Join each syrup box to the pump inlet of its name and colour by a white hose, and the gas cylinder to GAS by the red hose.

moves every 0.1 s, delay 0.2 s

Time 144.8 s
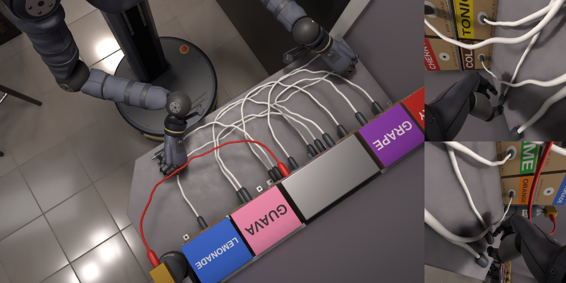C578 R463774286441571461550495414014t515526624i515567625m506543574r490541566l479539559e401736346 L608771372563570532450505586015t515474624i515432625m506457574r490459566l478461560e517734440

R511503506e507500495 L500508499
R509502505t504500501e507500498 L500506500
R507502505 L501504500
Rt506500501
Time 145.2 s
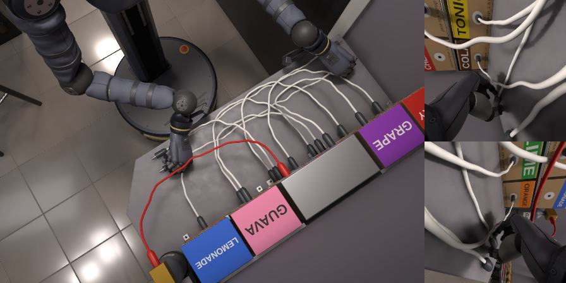C578 R467775288441571461550494414014t512527624i515568625m506543574r490541566l479539559e404736344 L608774372563570532450505587015t514474624i515432625m506457574r490459566l478461560e516734439

L500503500
Rt507499500
Rt508499500 Lt503500500
Rt506505500i500495500 Lt503496500i500502500
R501502501t504505500 Li500503500
Ri500494500 Lt502496500
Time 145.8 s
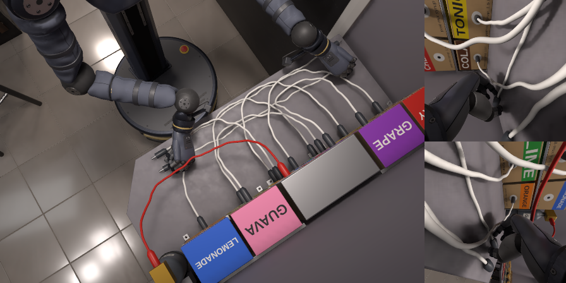C578 R468775289441571461550494414014t512527624i515568625m506543574r490541566l479539559e405736344 L608775372563570532450505587015t513474624i515432625m506457574r490459566l478461560e516734439

Rt503505500i501493500 Lt502495500i500503500
Rt503505500 Li500503500
Ri501492499 Lt503496500i500503500
Rt502505500i501491499 Lt503495500i500504500
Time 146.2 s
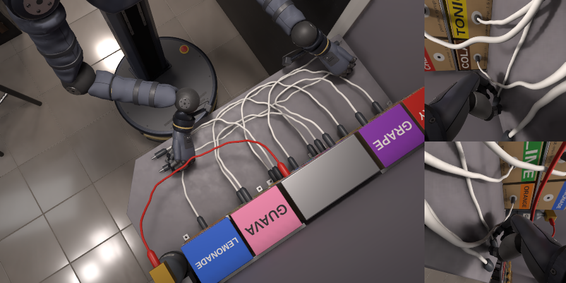C578 R468775289441571461550494414008t512531624i515563626m506543574r490541566l479539559e405736344 L608775372563570532450505587010t512471624i516435625m506457574r490459566l478461560e516734439

Rt503505499i502491498
Rt504515496i503482494m500500498r500500498l500500498 Lt502495500i500504500
Rt505525491i505472488m501500497r500500497 Lt503495499i501504499
Rt505528489i506470486l500500497 Lt504485495i502513495m500500498r500500498l501499498
